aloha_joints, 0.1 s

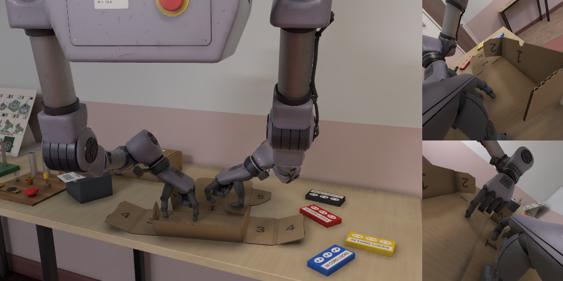R joints 23 -1 37 -128 69 67, 463 -27 16, 0 21 -98, 1 98 21, 29, tips 15 17 108, 24 77 110, 5 44 74, -11 40 66, -27 38 59. L joints 4 1 69 -140 77 80, 382 80 17, 0 -1 -100, -1 100 -1, 49, tips 17 -2 125, 24 -89 126, 5 -44 69, -11 -41 61, -27 -38 55. Torso joints 587. Base. Camera -650 -213 533, 94 19 -27, 19 -98 -1
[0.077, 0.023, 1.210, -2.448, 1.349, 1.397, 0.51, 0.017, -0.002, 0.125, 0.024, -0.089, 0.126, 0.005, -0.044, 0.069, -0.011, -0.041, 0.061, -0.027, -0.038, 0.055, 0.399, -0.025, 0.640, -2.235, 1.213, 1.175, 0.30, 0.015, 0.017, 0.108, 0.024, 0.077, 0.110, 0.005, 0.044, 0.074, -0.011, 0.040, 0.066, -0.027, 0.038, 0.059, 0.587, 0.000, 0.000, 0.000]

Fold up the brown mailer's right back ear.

[0.075, 0.024, 1.178, -2.443, 1.320, 1.372, 0.36, 0.016, -0.009, 0.125, 0.024, -0.083, 0.126, 0.005, -0.044, 0.069, -0.012, -0.041, 0.061, -0.028, -0.038, 0.055, 0.350, 0.021, 0.805, -2.226, 1.308, 1.247, 0.30, 0.016, 0.017, 0.108, 0.023, 0.077, 0.110, 0.005, 0.044, 0.075, -0.011, 0.040, 0.066, -0.027, 0.038, 0.060, 0.587, 0.000, 0.000, 0.000]
